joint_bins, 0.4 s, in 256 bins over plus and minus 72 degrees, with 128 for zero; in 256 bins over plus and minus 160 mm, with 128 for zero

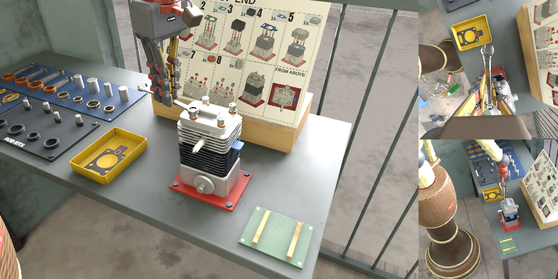R joints -26 18 39 92 0 32 -94, 495 228 223, -3 -1 -100, 87 50 -3, 12. Torso joints 408. Camera 403 -329 542, 24 75 -62, 95 -31 -1

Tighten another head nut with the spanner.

128 130 127 126 129 129 138 0 128
